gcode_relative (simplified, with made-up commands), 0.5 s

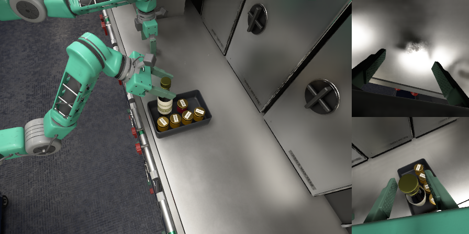R 626 -314 1251, 79 -23 -57, -28 -96 0, 60. L 666 15 1122, 1 0 -100, 0 -100 0, 104. Base. Camera 451 -668 1755, 25 43 -87, 92 -40 7

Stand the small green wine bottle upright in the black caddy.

T1 G91 G1 X-39.4 Y11.1 Z41.1
